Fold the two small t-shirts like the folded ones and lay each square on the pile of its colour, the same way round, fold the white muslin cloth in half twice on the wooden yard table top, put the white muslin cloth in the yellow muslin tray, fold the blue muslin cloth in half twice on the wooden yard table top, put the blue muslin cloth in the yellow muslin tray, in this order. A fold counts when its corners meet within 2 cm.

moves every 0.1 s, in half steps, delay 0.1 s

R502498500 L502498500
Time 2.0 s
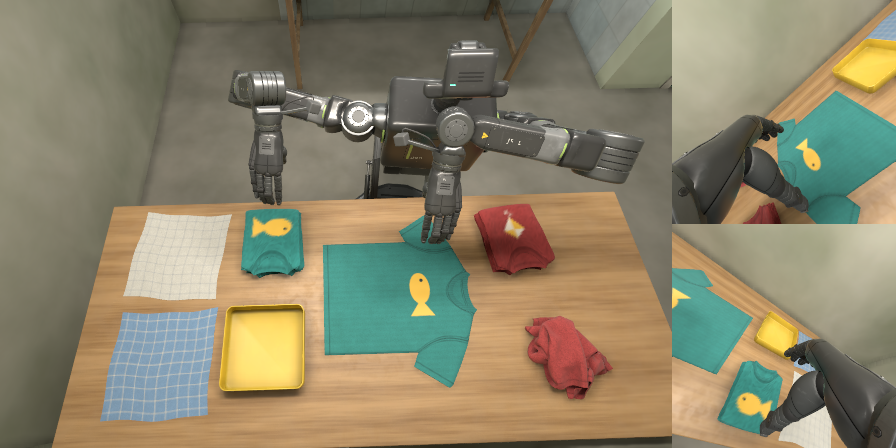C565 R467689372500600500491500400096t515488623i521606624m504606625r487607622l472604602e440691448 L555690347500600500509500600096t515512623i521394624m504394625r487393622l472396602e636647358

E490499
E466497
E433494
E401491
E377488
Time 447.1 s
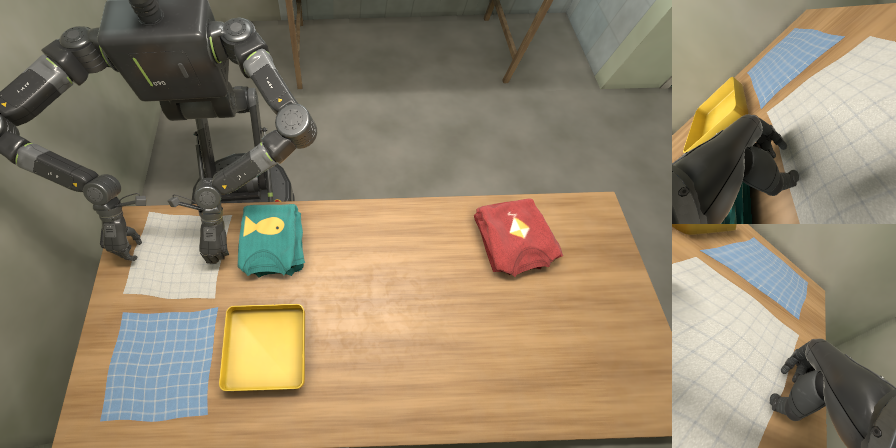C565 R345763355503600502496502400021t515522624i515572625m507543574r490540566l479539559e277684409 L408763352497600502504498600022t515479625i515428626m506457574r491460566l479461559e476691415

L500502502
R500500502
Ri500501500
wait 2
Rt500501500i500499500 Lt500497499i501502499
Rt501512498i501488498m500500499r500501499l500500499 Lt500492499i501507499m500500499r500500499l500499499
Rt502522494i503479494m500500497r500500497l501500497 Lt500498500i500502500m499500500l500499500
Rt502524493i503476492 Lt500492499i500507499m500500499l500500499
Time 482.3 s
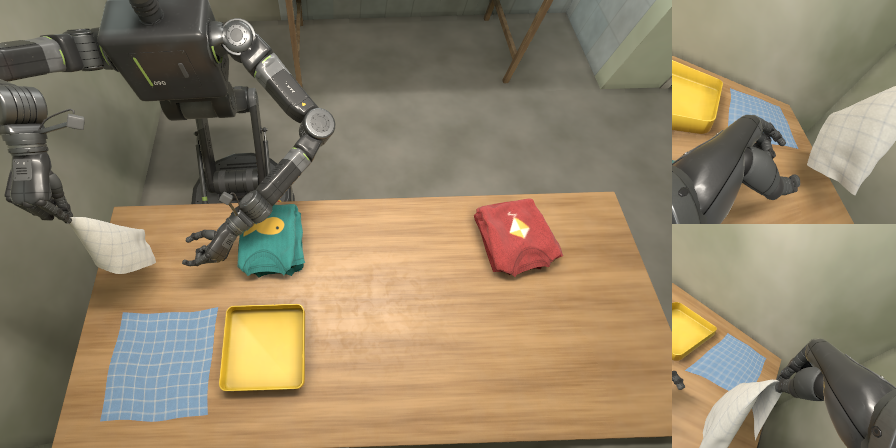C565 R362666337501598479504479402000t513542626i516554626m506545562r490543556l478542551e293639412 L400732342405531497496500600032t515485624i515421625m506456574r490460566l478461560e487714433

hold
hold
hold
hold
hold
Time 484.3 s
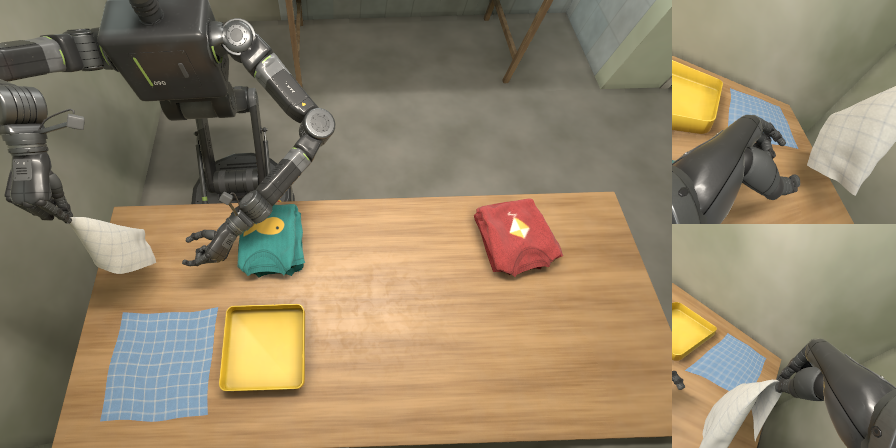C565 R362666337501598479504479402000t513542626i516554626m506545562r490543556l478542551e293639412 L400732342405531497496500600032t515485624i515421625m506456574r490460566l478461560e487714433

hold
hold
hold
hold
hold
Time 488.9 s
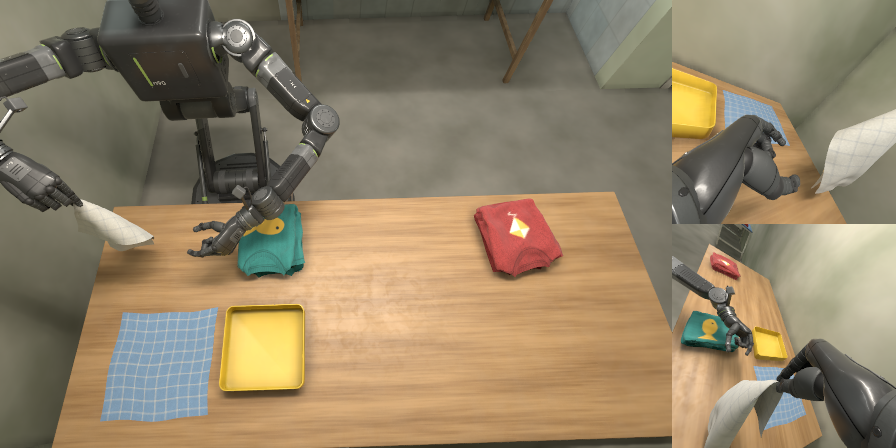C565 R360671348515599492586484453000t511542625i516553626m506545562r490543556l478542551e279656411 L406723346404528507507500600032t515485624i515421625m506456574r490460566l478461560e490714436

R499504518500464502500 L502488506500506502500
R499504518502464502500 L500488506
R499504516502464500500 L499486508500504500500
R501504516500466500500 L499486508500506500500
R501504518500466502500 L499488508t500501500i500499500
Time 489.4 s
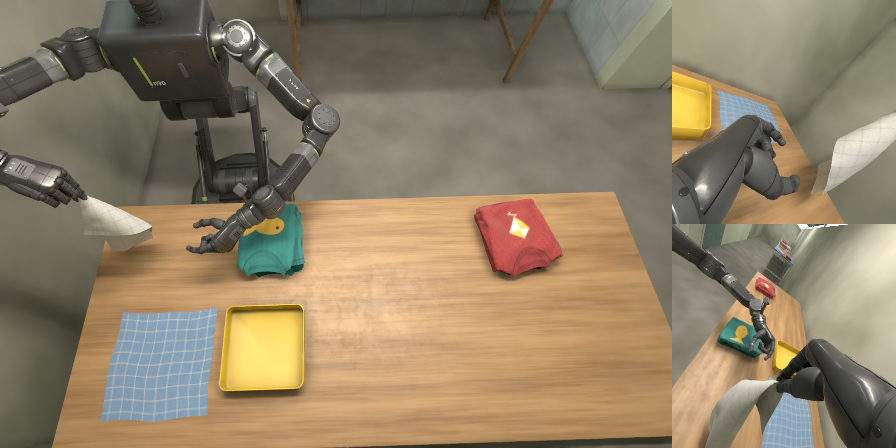C565 R360672352515599498597484483000t511542625i516553626m506545562r490543556l478542551e282660408 L407720348404527511512500599032t515485624i515421625m506456574r490460566l478461560e490714436

R501504518500466502500e523500488 L499488508500504500500
R501502518500466502500 L499488508500506500500
R501502518500466502500 L499488508
R501504518502468502500 L499488508500504502500t500501500i500499500
R503504516502468502500 L499488508500504500500
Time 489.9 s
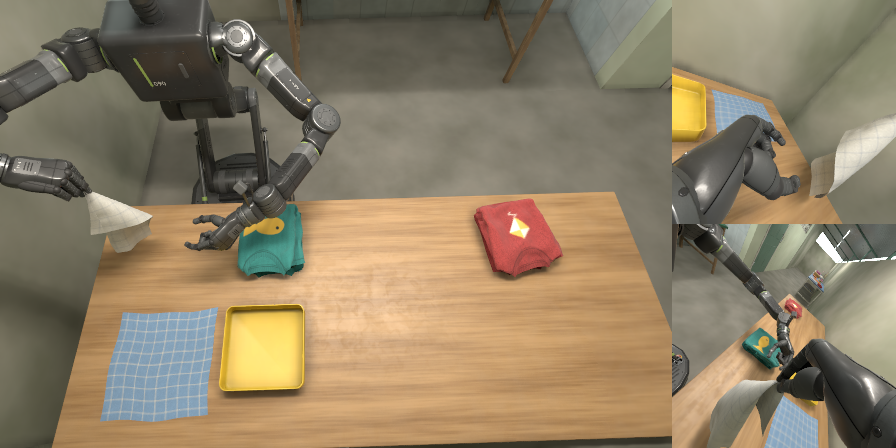C565 R360673356514599502598486514000t511542625i516553626m506545562r490543556l478542551e288661405 L407718349405527515516500599033t515486624i515420625m506456574r490460566l478461560e491713436

R503504516500468502500 L497490508500506500500t500502500
R503504518500470500500 L499490508
R503504518500472500500 L499490508500504502500i500499500
R501502516500474502500 L499490508500504500500e500492498
R503502516498474502500 L497490508500504500500i500499500e500490496
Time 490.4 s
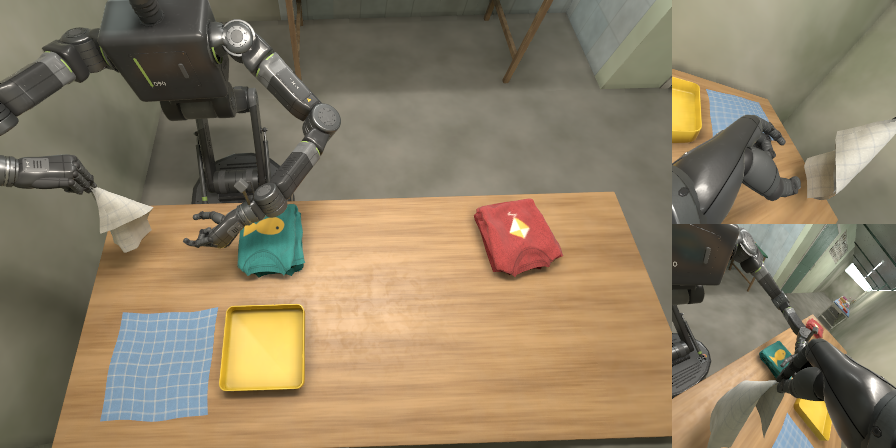C565 R361675360512599505591487540000t510542625i516553626m506545562r490543556l478542551e294663402 L407716351405526519520500598036t514488624i515419625m506456574r490460566l478461560e491713436

R503502514498474502500 L500490506500504500500
R503504514500474502500 L497492508500504500500t501501500i500499500
R503502514500476502500 L498490506500504500500
R503502516500478500500 L497490508500504500500t500502500i500499500
R501502514500480500500 L500490506t500501500
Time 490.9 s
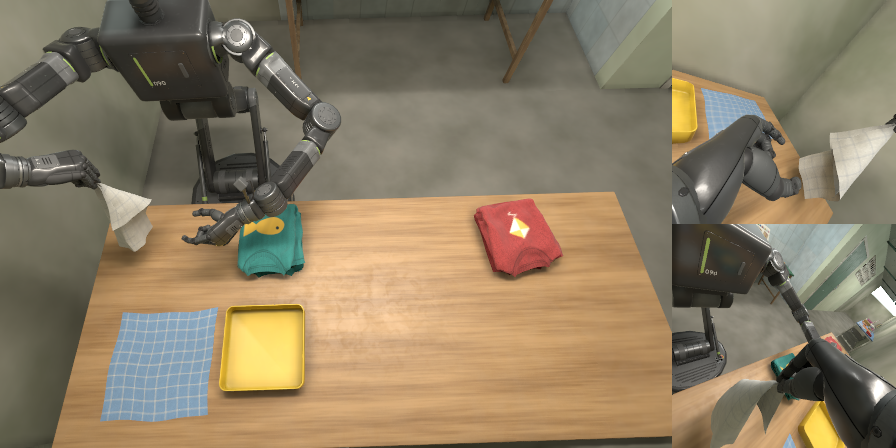C565 R362676364509599507579489560000t510542625i516552626m506545562r490543556l478542551e300662400 L407714352406526523523500597037t515489624i515418625m506456574r490460566l478461560e491711436

R501502514500480502500e518496497 L498490506500504500500t500501500i500499500
R501502514500478502500e518490497 L498492506
R501502512500480502500e520492497 L497492508498504500500t500501500i500499500
R501502512500480500500 L499494508
R501500512498482500500 L500490506500502500500
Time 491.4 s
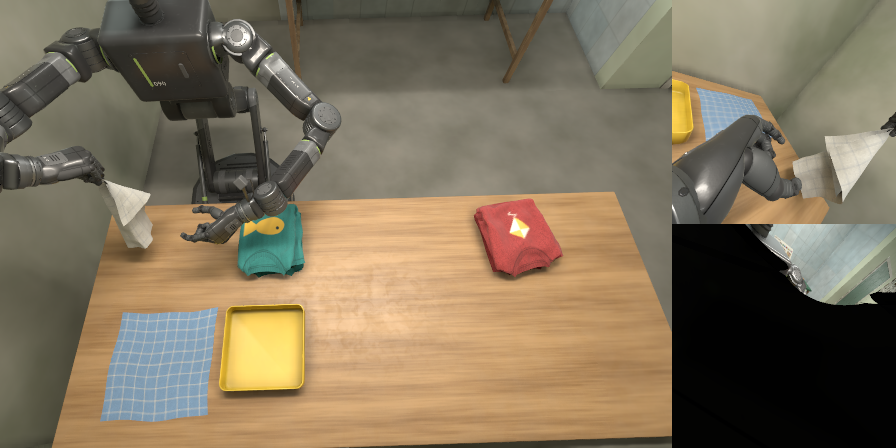C565 R363677367507599509566489574000t509543625i516552626m506545562r490543556l478542551e305662399 L407712354407526525526500596039t515490624i515417625m506456574r490460566l478461560e491711435

R499500510
R500498506500496500500
hold
hold
hold
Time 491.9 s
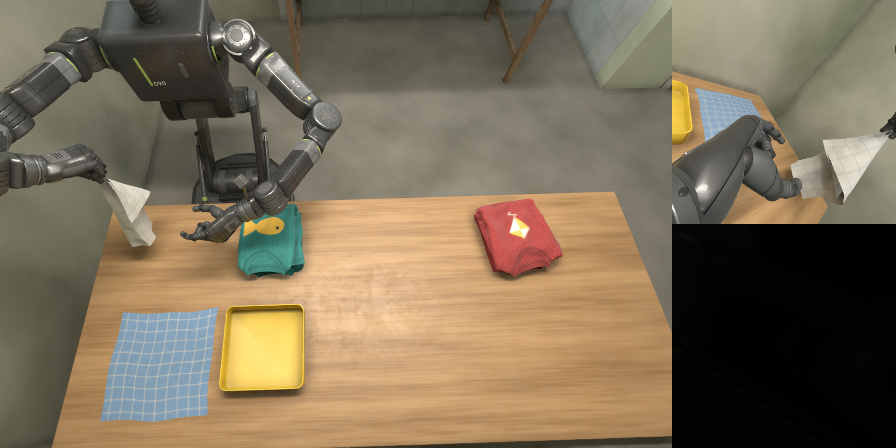C565 R363678368507599509561489579000t509543625i517552626m506545562r490543556l478542551e306662398 L407712354407526526527500596039t515490624i515416625m506456574r490460566l478461560e491711435

hold
hold
R496498504
hold
hold
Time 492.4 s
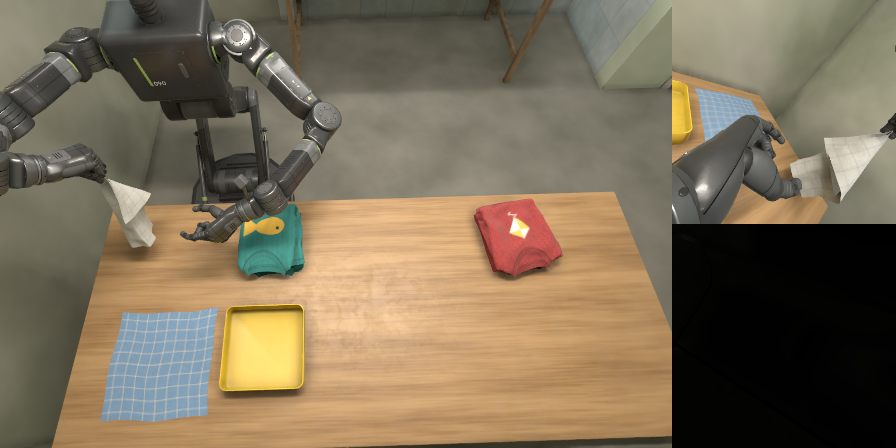C565 R363678368506599509561489578000t509543625i517552626m506545562r490543556l478542551e306662398 L407712354407526526527500596039t515490624i515416625m506456574r490460566l478461560e491711435

hold
hold
hold
hold
hold
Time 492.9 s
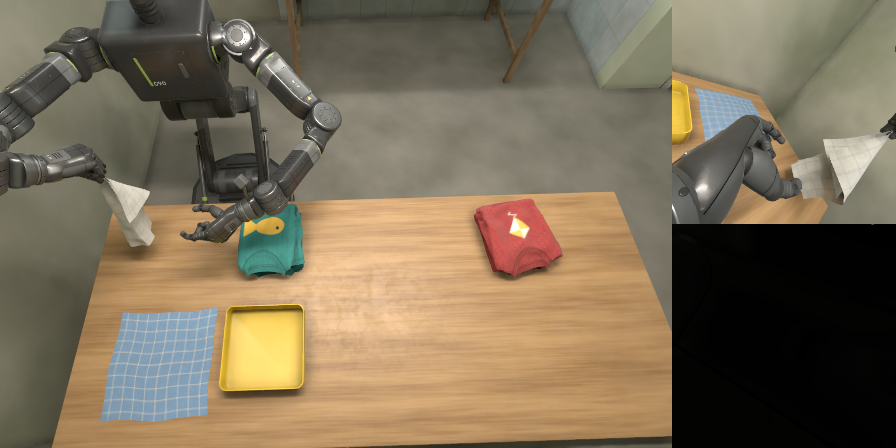C565 R363678368506599509561489578000t509543625i517552626m506545562r490543556l478542551e306662398 L407712354407526526527500596039t515490624i515416625m506456574r490460566l478461560e491711435

hold
hold
hold
hold
hold
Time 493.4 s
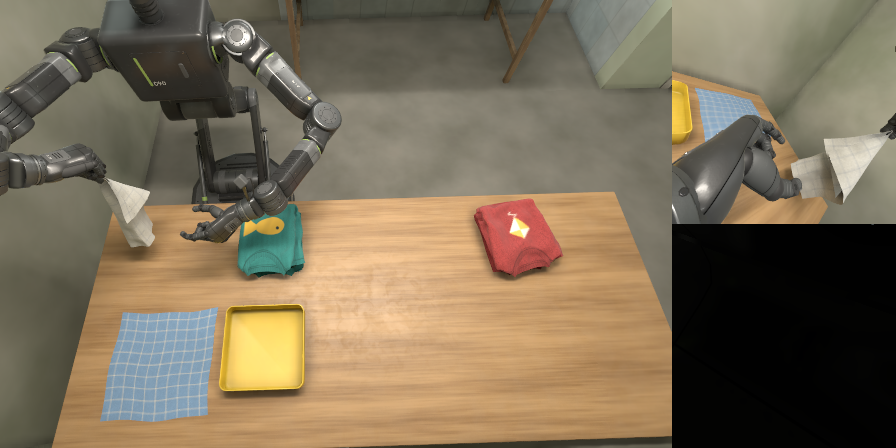C565 R363678368506599509561489578000t509543625i517552626m506545562r490543556l478542551e306662398 L407712354407526526527500596039t515490624i515416625m506456574r490460566l478461560e491711435

hold
hold
hold
hold
hold
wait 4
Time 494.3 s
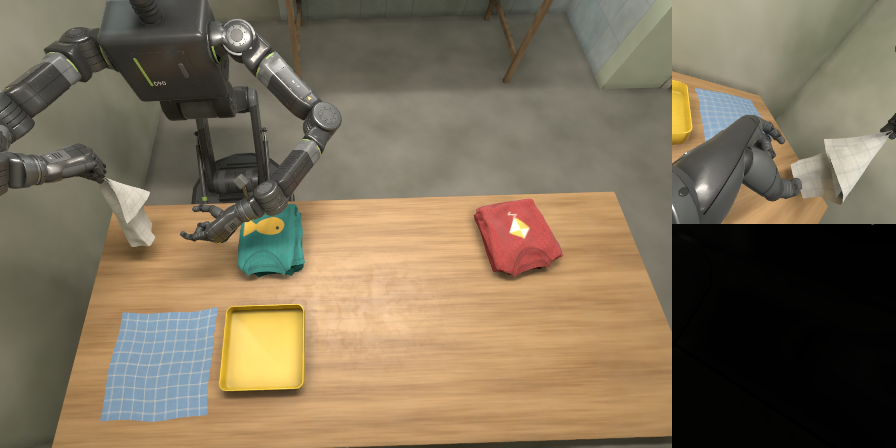C565 R363678368506599509561489578000t509543625i517552626m506545562r490543556l478542551e306662398 L407712354407526526527500596039t515490624i515416625m506456574r490460566l478461560e491711435

hold
hold
hold
hold
hold
hold
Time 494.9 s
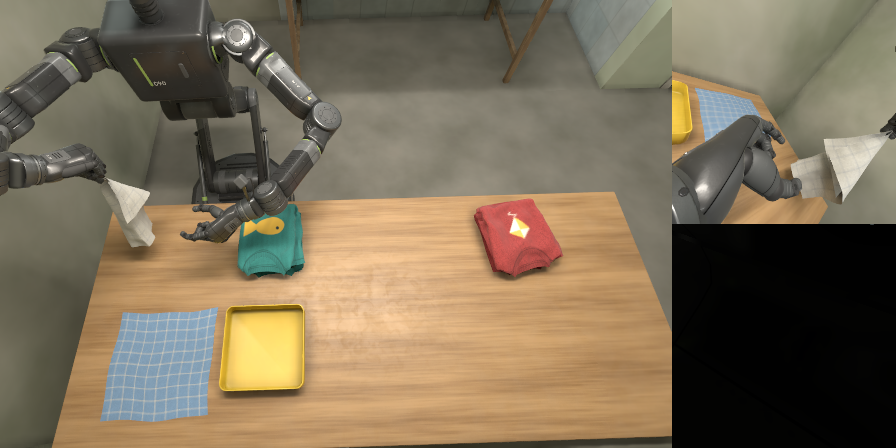C565 R363678368506599509561489578000t509543625i517552626m506545562r490543556l478542551e306662398 L407712354407526526527500596039t515490624i515416625m506456574r490460566l478461560e491711435

hold
hold
hold
hold
hold
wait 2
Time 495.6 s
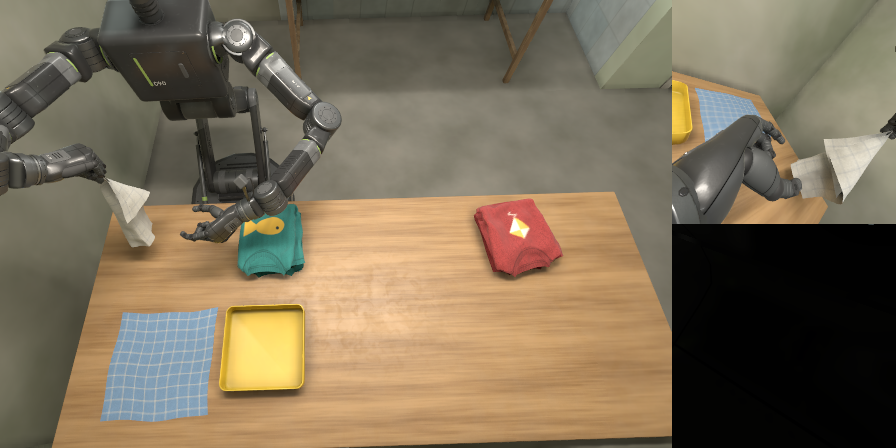C565 R363678368506599509561489578000t509543625i517552626m506545562r490543556l478542551e306662398 L407712354407526526527500596039t515490624i515416625m506456574r490460566l478461560e491711435

hold
hold
hold
hold
hold
hold
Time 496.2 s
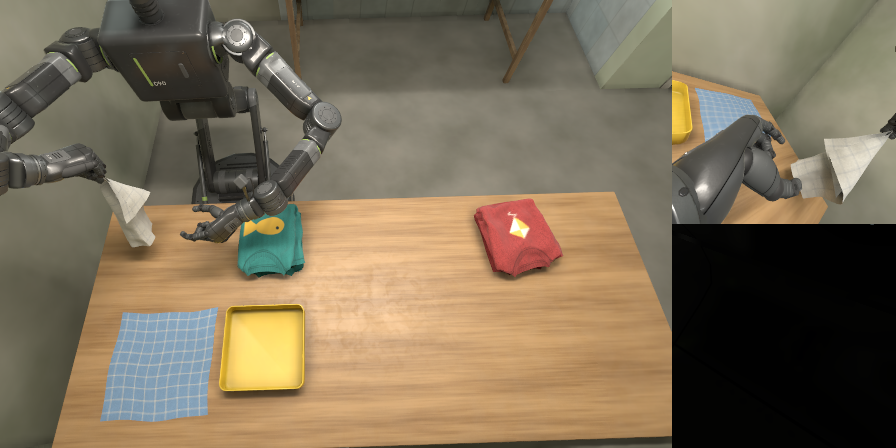C565 R363678368506599509561489578000t509543625i517552626m506545562r490543556l478542551e306662398 L407712354407526526527500596039t515490624i515416625m506456574r490460566l478461560e491711435

hold
hold
hold
hold
hold
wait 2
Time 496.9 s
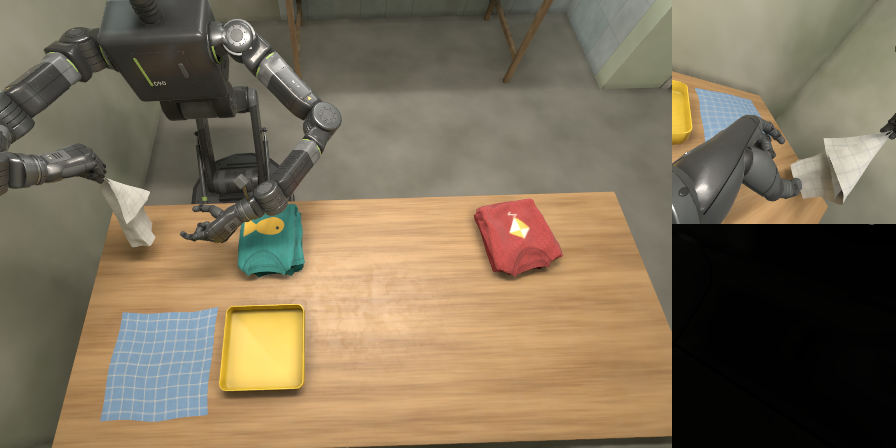C565 R363678368506599509561489578000t509543625i517552626m506545562r490543556l478542551e306662398 L407712354407526526527500596039t515490624i515416625m506456574r490460566l478461560e491711435

hold
hold
hold
hold
hold
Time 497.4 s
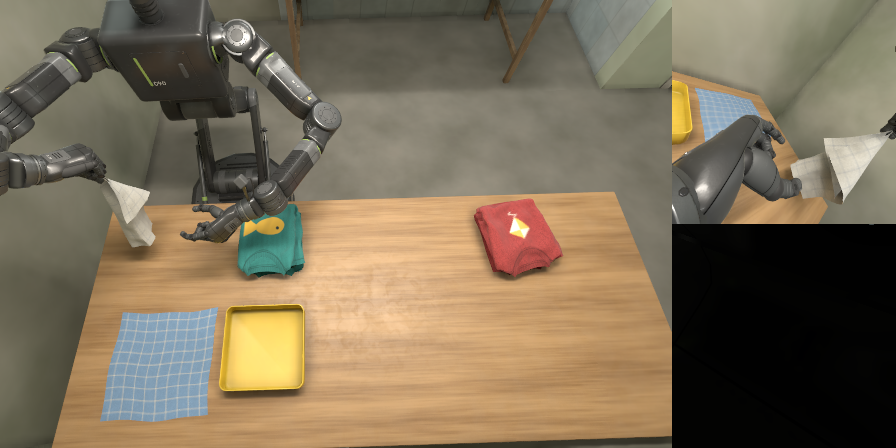C565 R363678368506599509561489578000t509543625i517552626m506545562r490543556l478542551e306662398 L407712354407526526527500596039t515490624i515416625m506456574r490460566l478461560e491711435

hold
hold
hold
hold
hold
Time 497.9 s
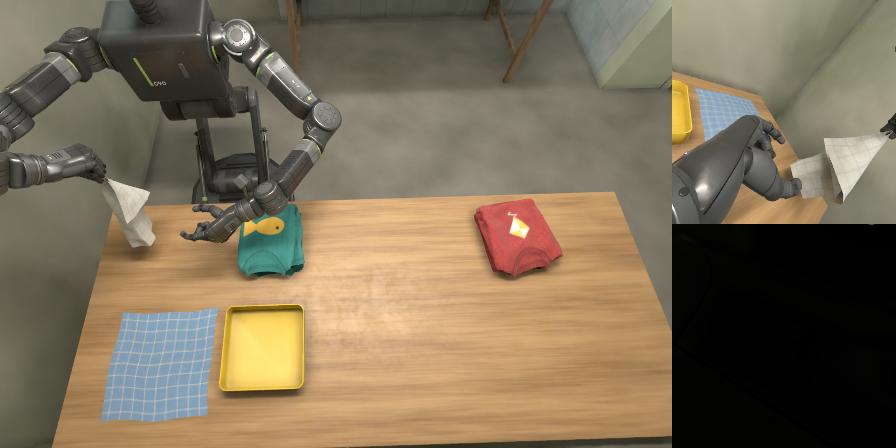C565 R363678368506599509561489578000t509543625i517552626m506545562r490543556l478542551e306662398 L407712354407526526527500596039t515490624i515416625m506456574r490460566l478461560e491711435

hold
hold
hold
hold
hold
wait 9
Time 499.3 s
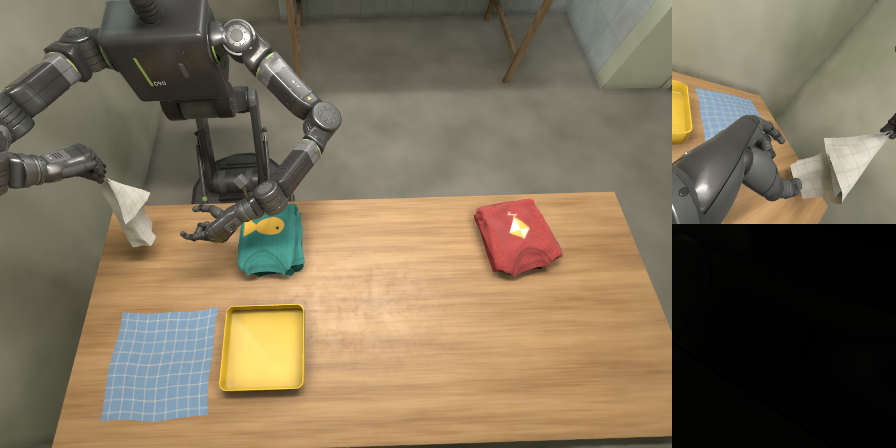C565 R363678368506599509561489578000t509543625i517551626m506545562r490543556l478542551e306662398 L407712354407526526527500596039t515490624i515416625m506456574r490460566l478461560e491711435

hold
hold
hold
hold
hold
hold
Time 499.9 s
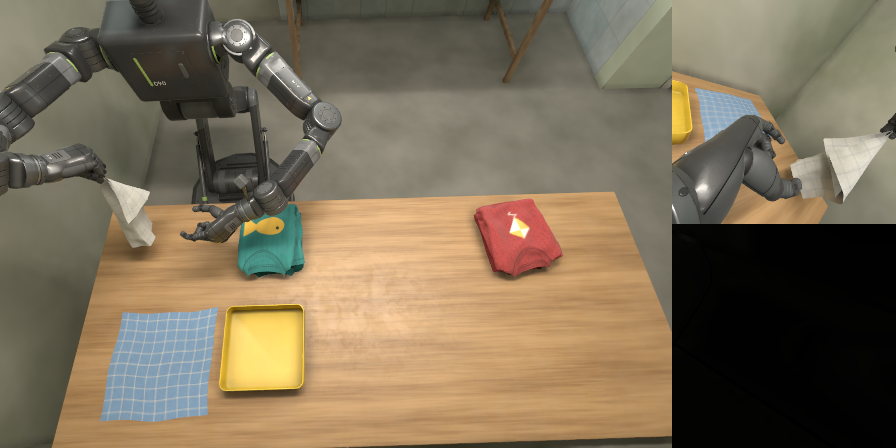C565 R363678368506599509561489578000t509543625i517551626m506545562r490543556l478542551e306662398 L407712354407526526527500596039t515490624i515416625m506456574r490460566l478461560e491711435

hold
hold
hold
hold
hold
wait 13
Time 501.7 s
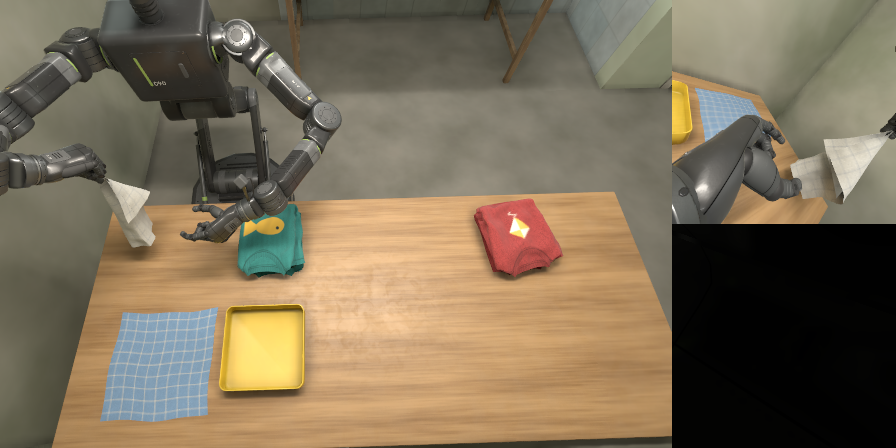C565 R363678368506599509561489578000t509543625i517551626m506545562r490543556l478542551e306662398 L407712354407526526527500596039t515490624i515416625m506456574r490460566l478461560e491711435

hold
hold
hold
hold
hold
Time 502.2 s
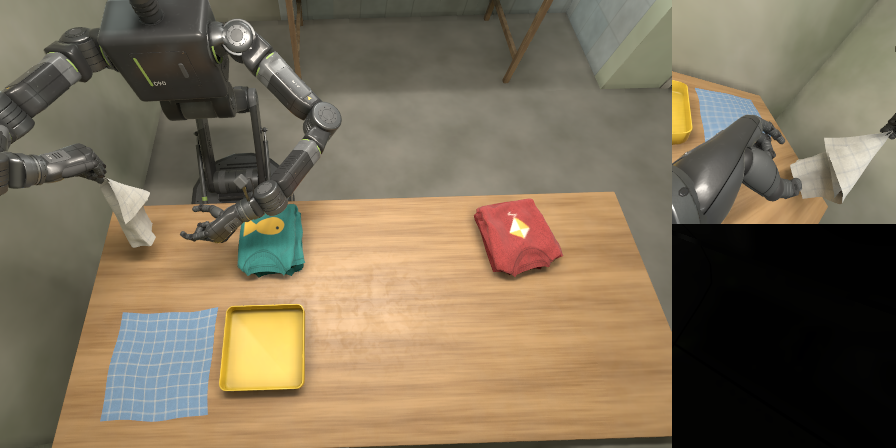C565 R363678368506599509561489578000t509543625i517551626m506545562r490543556l478542551e306662398 L407712354407526526527500596039t515490624i515416625m506456574r490460566l478461560e491711435

hold
hold
hold
hold
hold
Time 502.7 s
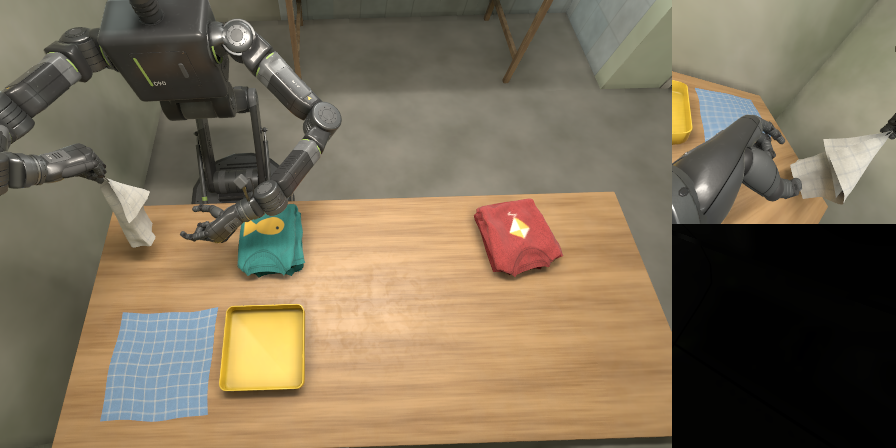C565 R363678368506599509561489578000t509543625i517551626m506545562r490543556l478542551e306662398 L407712354407526526527500596039t515490624i515416625m506456574r490460566l478461560e491711435

hold
hold
hold
hold
hold
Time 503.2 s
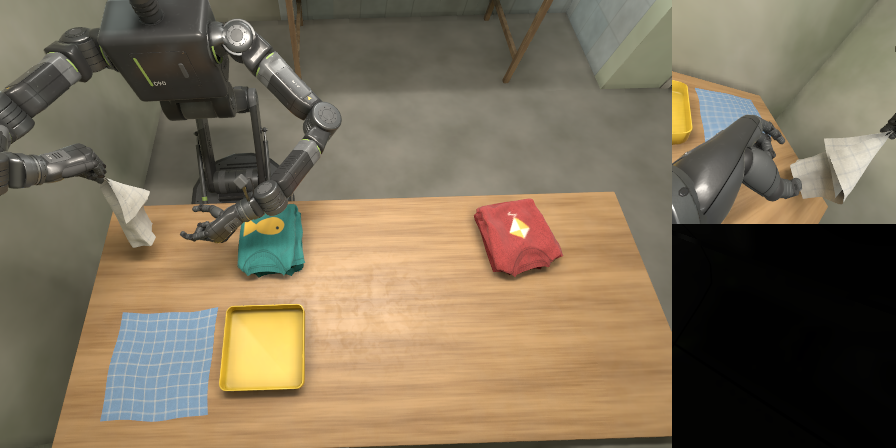C565 R363678368506599509561489578000t509543625i517551626m506545562r490543556l478542551e306662398 L407712354407526526527500596039t515490624i515416625m506456574r490460566l478461560e491711435

hold
hold
hold
hold
hold
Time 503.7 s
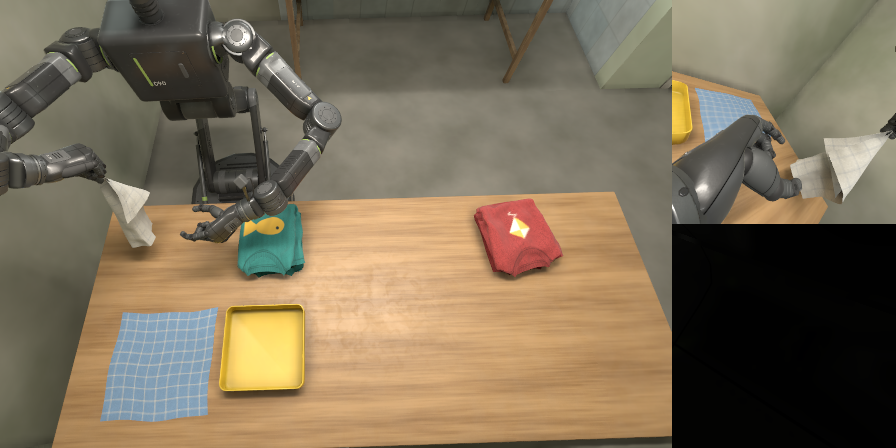C565 R363678368506599509561489578000t509543625i517551626m506545562r490543556l478542551e306662398 L407712354407526526527500596039t515490624i515416625m506456574r490460566l478461560e491711435

hold
hold
hold
hold
hold
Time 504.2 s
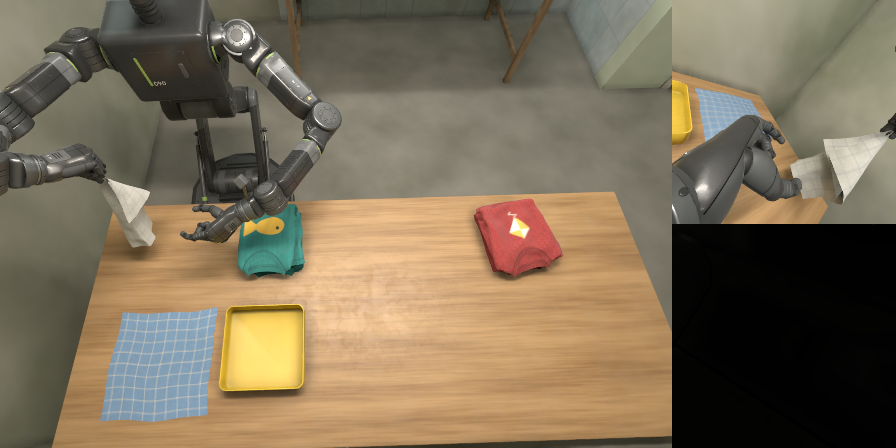C565 R363678368506599509561489578000t509543625i517551626m506545562r490543556l478542551e306662398 L407712354407526526527500596039t515490624i515416625m506456574r490460566l478461560e491711435

hold
hold
hold
hold
hold
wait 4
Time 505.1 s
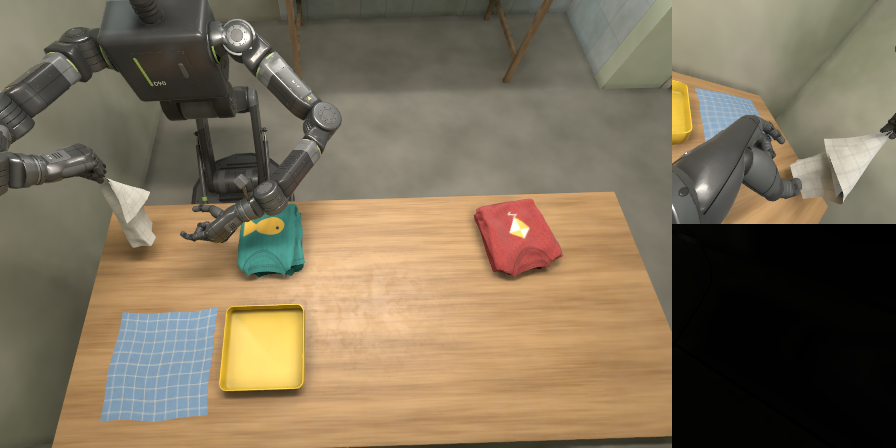C565 R363678368506599509561489578000t509543625i517551626m506545562r490543556l478542551e306662398 L407712354407526526527500596039t515490624i515416625m506456574r490460566l478461560e491711435

hold
hold
hold
hold
hold
hold
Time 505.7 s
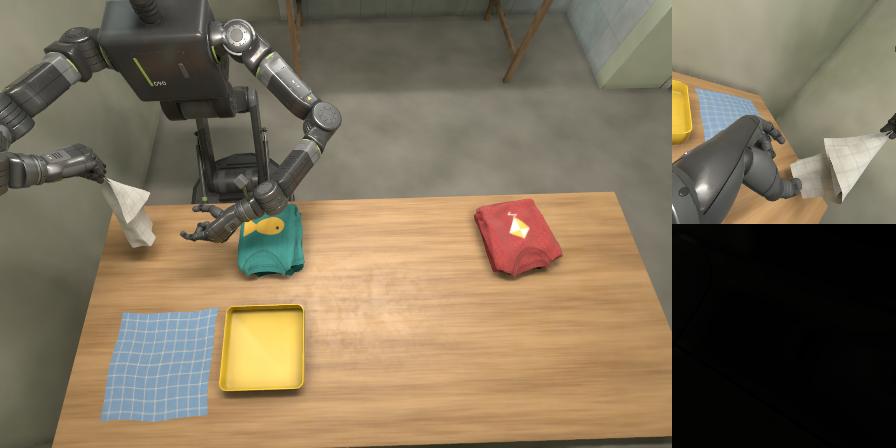C565 R363678368506599509561489578000t509543625i517551626m506545562r490543556l478542551e306662398 L407712354407526526527500596039t515490624i515416625m506456574r490460566l478461560e491711435

hold
hold
hold
hold
hold
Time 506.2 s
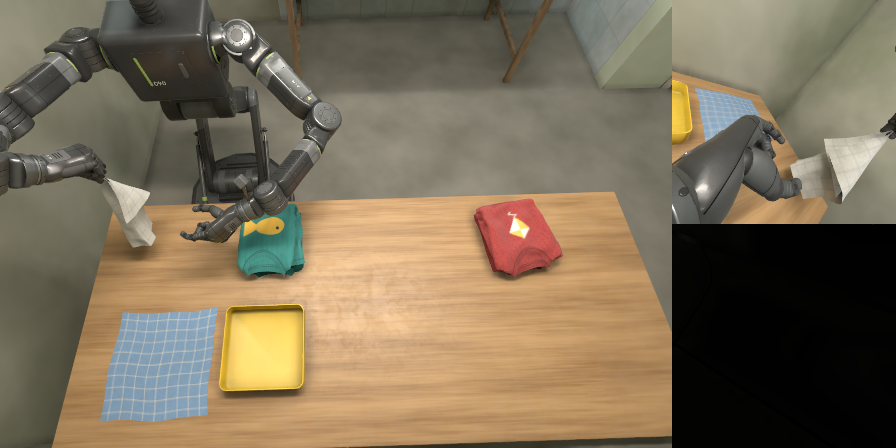C565 R363678368506599509561489578000t509543625i517551626m506545562r490543556l478542551e306662398 L407712354407526526527500596039t515490624i515416625m506456574r490460566l478461560e491711435

hold
hold
hold
hold
hold
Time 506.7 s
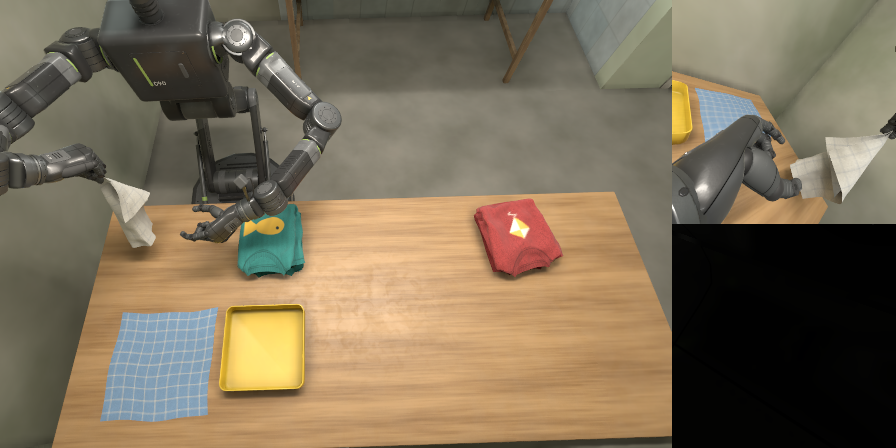C565 R363678368506599509561489578000t509543625i517551626m506545562r490543556l478542551e306662398 L407712354407526526527500596039t515490624i515416625m506456574r490460566l478461560e491711435

hold
hold
hold
hold
hold
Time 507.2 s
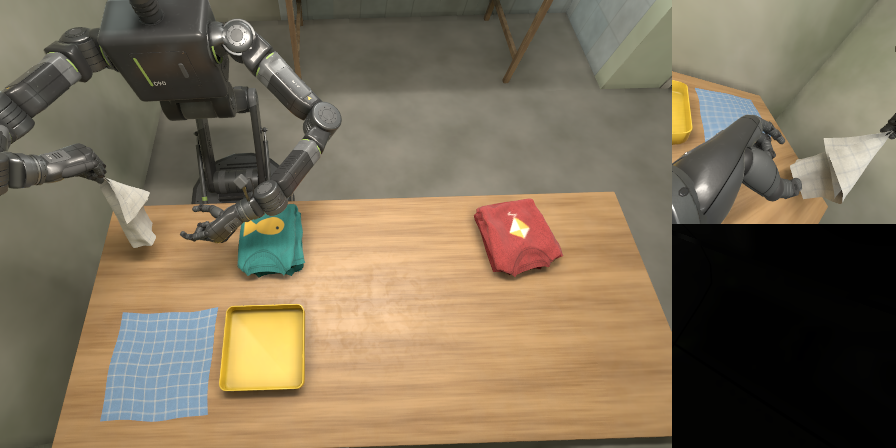C565 R363678368506599509561489578000t509543625i517551626m506545562r490543556l478542551e306662398 L407712354407526526527500596039t515490624i515416625m506456574r490460566l478461560e491711435

hold
hold
hold
hold
hold
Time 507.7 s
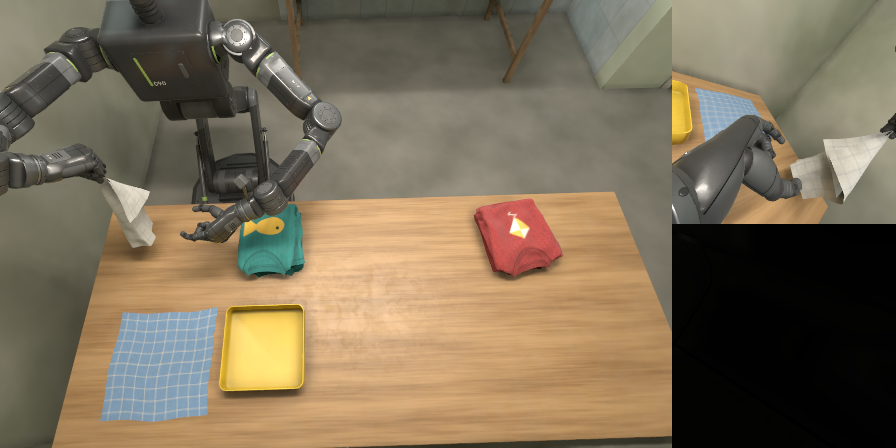C565 R363678368506599509561489578000t509543625i517551626m506545562r490543556l478542551e306662398 L407712354407526526527500596039t515490624i515416625m506456574r490460566l478461560e491711435

hold
hold
hold
hold
hold
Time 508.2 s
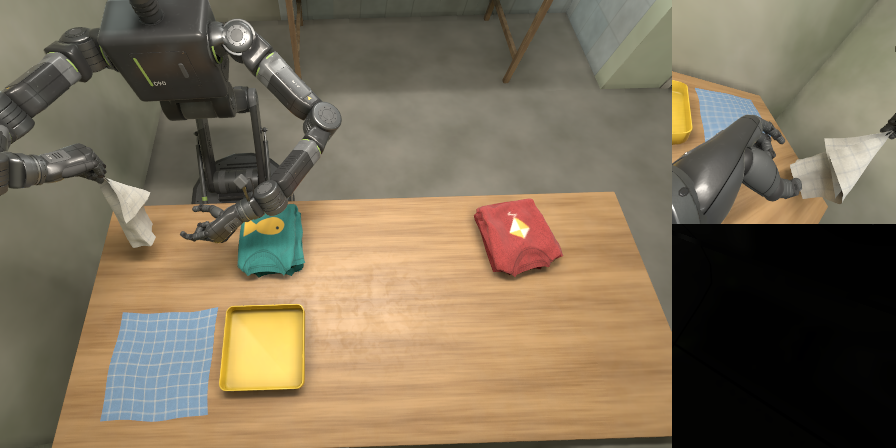C565 R363678368506599509561489578000t509543625i517551626m506545562r490543556l478542551e306662398 L407712354407526526527500596039t515490624i515416625m506456574r490460566l478461560e491711435

hold
hold
R502498504e502494500 L498496502500504500500
R506498506500498500500e504492500 L496492504498508498500
R507498509 L496490504498510498500
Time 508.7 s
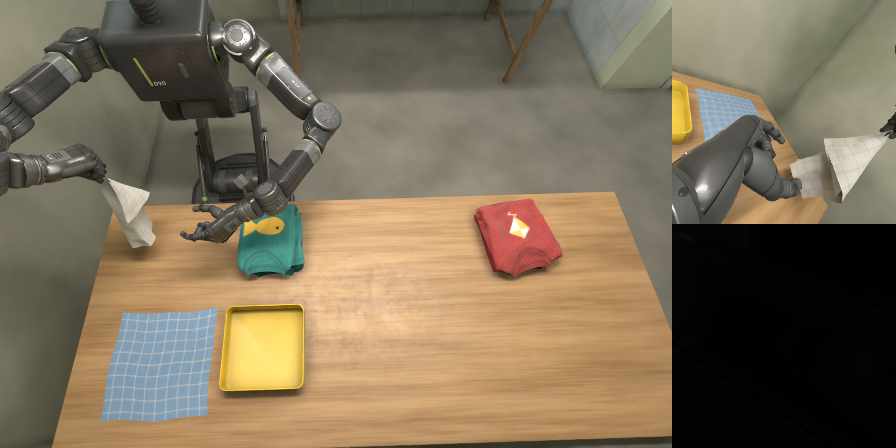C565 R363678368506599509561489578000t509543625i517551626m506545562r490543556l478542551e306661399 L407712354407526527528500596039t515490624i515416625m506456574r490460566l478461560e491711435

R509500511500498500500 L496492504498510498500t500499500
R511498511500496500500 L496490504498512496500
R511498511 L494488506498514496500i500502500
R513498513500496500500 L494488506498516494500i500501500
R515498515500496500500 L494486506498518494500
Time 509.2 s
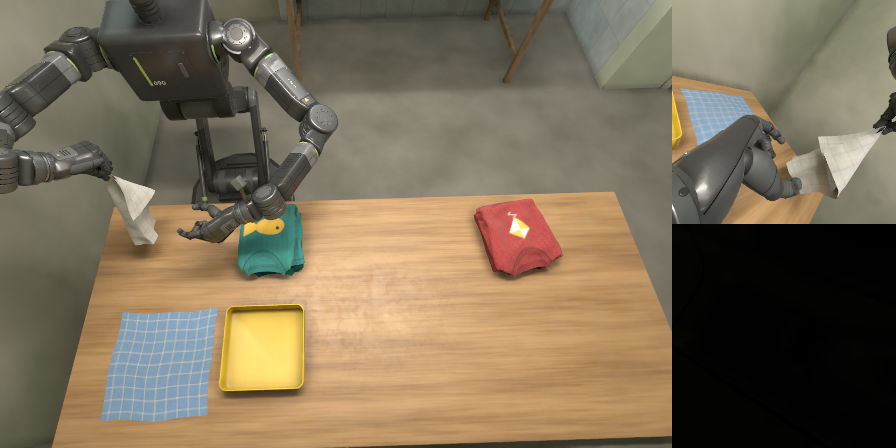C565 R366678370506599509559489580000t509543625i517551626m506545562r490543556l478542551e307661398 L406710355411529536538500593038t515490624i515417625m506456574r490460566l478461560e488709431

R519498515500496500500 L492486505496522494500t500495500i500505500m500500499r500500499l501500499
R521498518500494500500 L492484505496524494500t500498500i500502500m500501500r500499500l501500500
R523498518498494498500 L491482507496526494500t500496500i500504500r500499500
R523498520498494498500 L491482509494526494500t500501500i500500501m500500501r500500501
R525498520500494500500 L489480509494528494500t499500500i500499500
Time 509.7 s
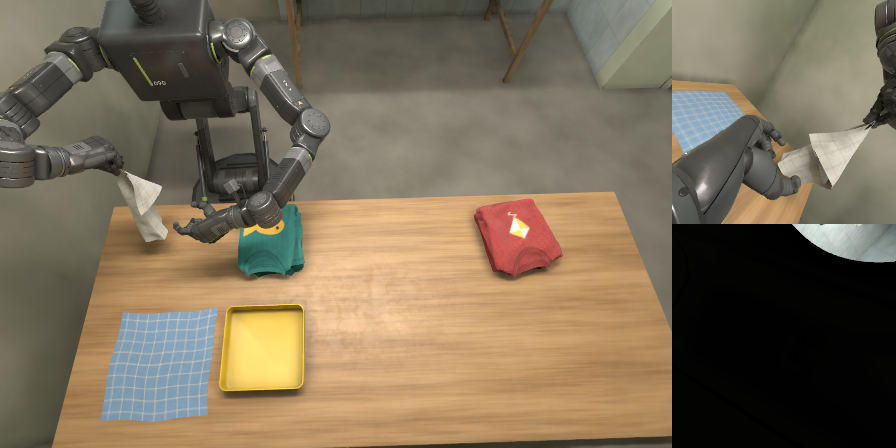C565 R372678374506599509555489583000t509543625i517551626m506545562r490543556l478542551e310661398 L405707357422535552556500583033t515487624i515420625m506457574r490459566l479461560e482705424

R525498520500494500500 L489480507494528494500i500501500
R525498520500494500500 L489480507494528494500t500499500i500501500
R523498520500494500500 L489482507494526494500t500498500
R523498520500494500500e520494497 L489482509494526494500t500495500i500504500m500500499r500500499l500500499
R523498520500494500500e516490501 L489482509494524496500t500498500i500501500l499500500
